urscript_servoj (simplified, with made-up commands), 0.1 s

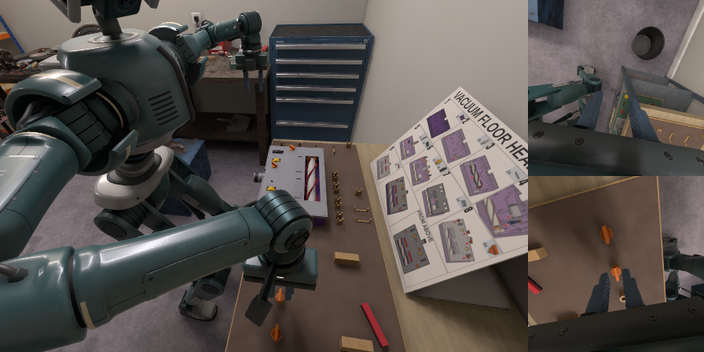R joints 107 68 -118 109 -88 76 -50, 418 -344 59, 0 0 -100, -100 2 0, 20. L joints 118 95 -100 140 -79 103 -45, 260 346 165, 0 1 -100, 100 0 0, 40. Torso joints 354. Base. Camera 430 -528 507, -13 74 -66, 99 14 -4
right: servoj([1.8619, 1.1933, -2.0578, 1.8996, -1.5373, 1.3343, -0.8764])
right: rq_move(208)
left: servoj([2.0529, 1.6662, -1.7492, 2.4360, -1.3711, 1.8056, -0.7793])
left: rq_move(163)
set_torso([0.354])
set_base([0.000, 0.000, 0.0000])

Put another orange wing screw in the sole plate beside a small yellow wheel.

right: servoj([1.8352, 1.1885, -2.0645, 1.8949, -1.5549, 1.3044, -0.8731])
